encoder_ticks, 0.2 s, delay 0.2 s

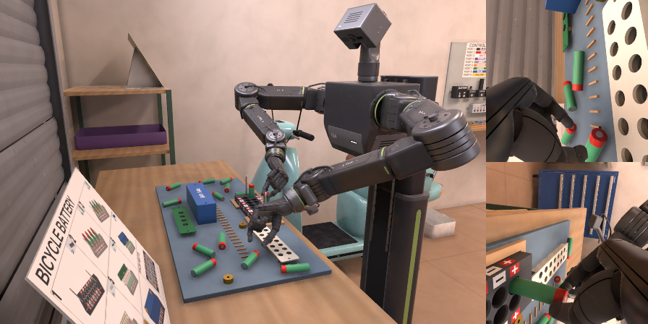R joints 95 28 -120 126 7 -31 25, 423 67 97, 71 26 -66, -34 94 1, 5, tips 13 27 105, 13 52 105, 5 38 53, -9 36 47, -18 35 43. L joints 92 65 -124 123 1 -47 51, 524 261 55, 52 38 -76, -71 69 -14, 13, tips 13 -22 104, 13 -58 106, 5 -36 62, -9 -34 55, -18 -33 50. Torso joints 717. Base. Camera 791 997 461, -29 -92 -26, -95 30 -1
3134,2365,686,3482,2131,1695,2329,5,13,27,105,13,52,105,5,38,53,-9,36,47,-18,35,43,3092,2792,640,3446,2057,1512,2627,13,13,-22,104,13,-58,106,5,-36,62,-9,-34,55,-18,-33,50,717,0,0,2048

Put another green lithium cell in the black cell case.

3126,2366,686,3479,2125,1695,2328,0,15,47,98,16,34,98,5,38,53,-9,35,47,-17,34,43,3075,2788,642,3431,2032,1522,2639,13,13,-21,104,13,-57,106,5,-36,62,-9,-34,55,-18,-33,50,717,0,0,2048
